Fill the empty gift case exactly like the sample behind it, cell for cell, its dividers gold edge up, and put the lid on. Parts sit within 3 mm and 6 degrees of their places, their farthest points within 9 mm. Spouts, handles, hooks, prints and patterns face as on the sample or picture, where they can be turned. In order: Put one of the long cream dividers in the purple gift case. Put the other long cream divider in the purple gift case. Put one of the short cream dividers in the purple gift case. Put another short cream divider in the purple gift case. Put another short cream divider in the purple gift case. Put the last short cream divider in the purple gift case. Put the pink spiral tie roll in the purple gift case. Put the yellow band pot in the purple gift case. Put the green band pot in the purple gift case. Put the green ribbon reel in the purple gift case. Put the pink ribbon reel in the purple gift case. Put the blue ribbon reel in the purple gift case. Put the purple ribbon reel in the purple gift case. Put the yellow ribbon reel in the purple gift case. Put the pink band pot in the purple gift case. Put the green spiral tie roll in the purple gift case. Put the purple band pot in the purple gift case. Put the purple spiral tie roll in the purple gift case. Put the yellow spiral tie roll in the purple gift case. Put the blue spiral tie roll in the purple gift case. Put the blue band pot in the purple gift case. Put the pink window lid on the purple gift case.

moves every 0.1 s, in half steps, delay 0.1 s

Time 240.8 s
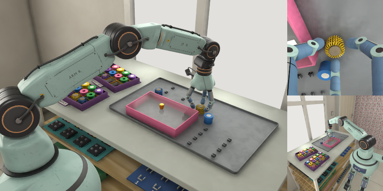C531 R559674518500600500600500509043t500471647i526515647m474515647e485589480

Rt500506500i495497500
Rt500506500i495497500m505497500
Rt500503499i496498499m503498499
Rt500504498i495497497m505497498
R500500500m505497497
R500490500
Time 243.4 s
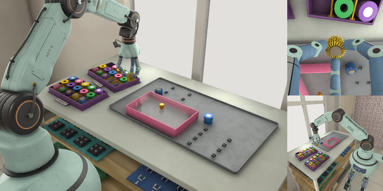C531 R481661568501600500595499530033t500477647i521512646m479513646e438564501

R412504556500494502500
R424506549502494502500
R440508538502496500500
R459508528
R476508515500498500500
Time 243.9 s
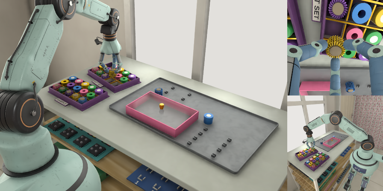C531 R463662579501600500594499534033t500477647i521512646m479513646e431567506

hold
R498502502
hold
hold
R500504498
R500512498
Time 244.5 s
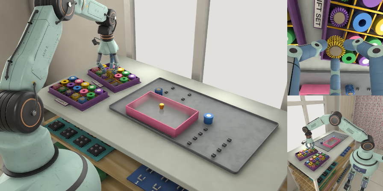C531 R461664581500600500594500534033t500477647i521512646m479513646e430569507

R498522500
R498532500
R498534500
R500532500
R500524498
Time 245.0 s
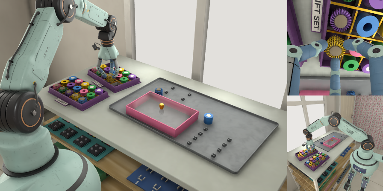C531 R461671581500600500594500534033t500477647i521512646m479513646e430571509

R500514500
R500506500
hold
R500502500
hold
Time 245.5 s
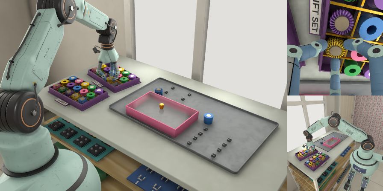C531 R461674580500600500594500534033t500477647i521512646m479513646e430572510

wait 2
Rt500502499i498499499m502499499
Rt500501500i499500500m501500500
Rt500498500i502501500m498501500
Rt500496500i504502500m496502500
Rt500493500i505502500m495503500
Rt500495500i503501500m497501500
Rm499500500
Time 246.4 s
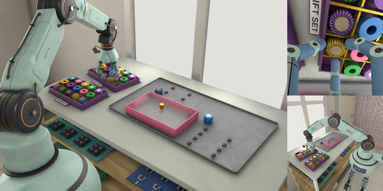C531 R461674580500600500594500534041t500472647i525514647m475515647e430572510

hold
R500494500
R500486500
R505480497
R514478493500502500500
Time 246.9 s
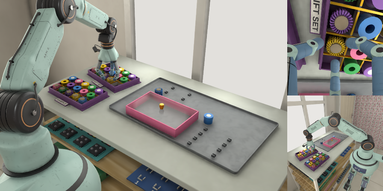C531 R461672580500600500594500534045t500470647i526515647m474515647e430572509

R532480485500504500500
R555486475500504500500
R571492467500506500500
R585496459500508500500
R589500458500508500500
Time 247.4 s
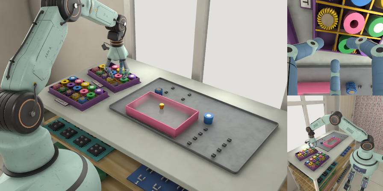C531 R474668574500600500595500530045t500470647i526515647m474515647e435569506

R590502456500508500500
R587500458498508500500
R589500458498508500500
R589500458500508500500
R587502458500508498500
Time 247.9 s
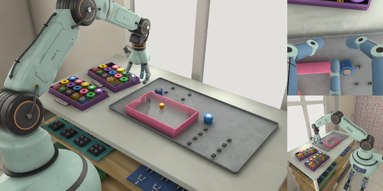C531 R499668562500600500597500523045t500470647i526515647m474515647e448571501

R576502462500508498500
R565500467500506500500
R548500478500504500500
R532500487
R516500493
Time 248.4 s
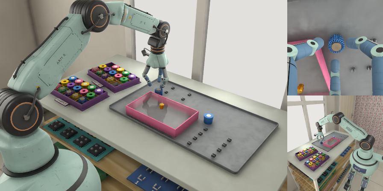C531 R516668554500600500598500517045t500470647i526515647m474515647e459574497

hold
R500500500
hold
R500500500
R500502500
R500508500
R500518500
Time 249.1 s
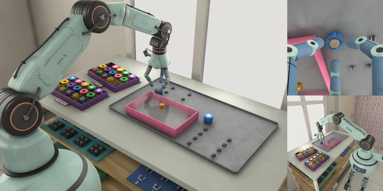C531 R518668553500600500598500517045t500470647i526515647m474515647e460575497

R500526500
R498526500
R498520500
R500512498
hold
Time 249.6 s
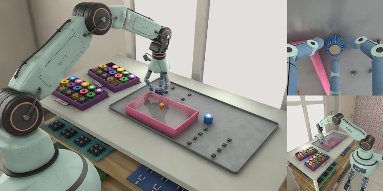C531 R517674553500600500598500517045t500470647i526515647m474515647e461577498

hold
hold
Rt500506500i495498500m504498500
hold
Rt500506500i495498500m504498500
Rt500506500i496497500m504497500
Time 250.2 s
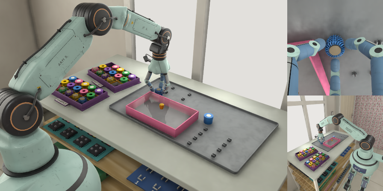C531 R518674553500600500598500517038t500474647i523514647m476514647e461577498

Rt500504500i498498500m504497500
Rt500503499i497498499m503498499
Rt500504498i495497498m504498498
hold
R500496500
R500488500
R495474503
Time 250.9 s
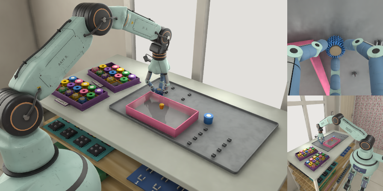C531 R518674553500600500598500517033t500477647i521513647m478513647e461577498

R488460506500498500500
R469456511500496500500
R444464520500494500500
R424476528500492500500
R411488533500490500500
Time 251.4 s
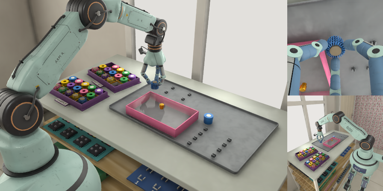C531 R511665556500600500598500520033t500477647i521513647m478513647e455571497

R408496535500490502500
R406500534498490502500
R408500535500492500500
R408500535500492500500
R418500529500492502500
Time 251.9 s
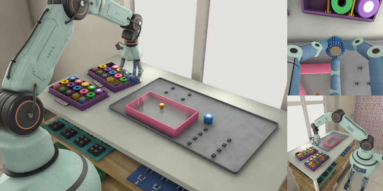C531 R486663565500600500596500529033t500477647i521513647m478513647e441565500

R431500526500492502500
R451500520
R469500511500498500500
R482500506
hold
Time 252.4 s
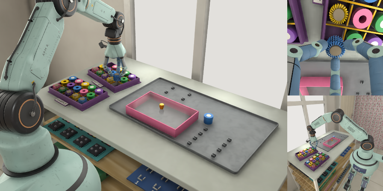C531 R469663571500600500594500534033t500477647i521513647m478513647e432564502

hold
hold
R500504500
R498512500
R498522500
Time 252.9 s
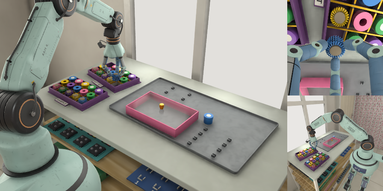C531 R468664571500600500594500534033t500477647i521513647m478513647e432564503

R498530500502500500500
R500536500
R500534500
R500524502
R500512502
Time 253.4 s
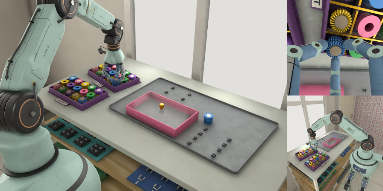C531 R468672571500600500594500534033t500477647i521513647m478513647e433567505

R500506500
hold
R500502500
hold
hold
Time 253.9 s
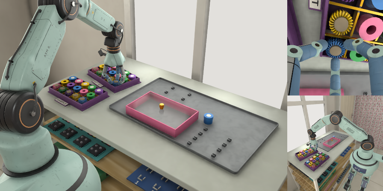C531 R468674572500600501594500534033t500477647i521513647m478513647e433568505

hold
Rt500502499i497499499m502499499
Rt500501500i499500500m501500500
Rt500498500i502501500m498501500
Rt500496500i504502500m496502500
Rt500492500i506502500m495503500
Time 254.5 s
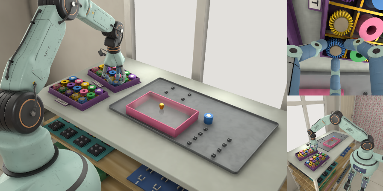C531 R468674572500600501594500534036t500475647i522514647m477514647e433568505

Rt500495500i504501500m497501500
Rm499500500
Rt500500499i500500499
R500494500
R500484500
R505474495m501500500
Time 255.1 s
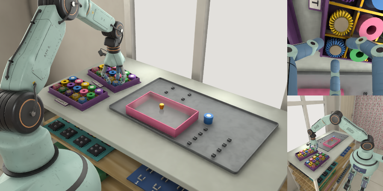C531 R468673572500600501594500534045t500470647i526515647m473515647e433567505

R518466485
R539468472
R563478455
R579488442
R584496437
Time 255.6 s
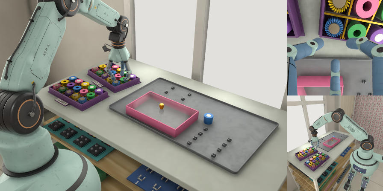C531 R476666565500600501594500534044t500470646i526515646m474515647e436563500

R586498437
R588500438
R588500436
R588500436
R586500437
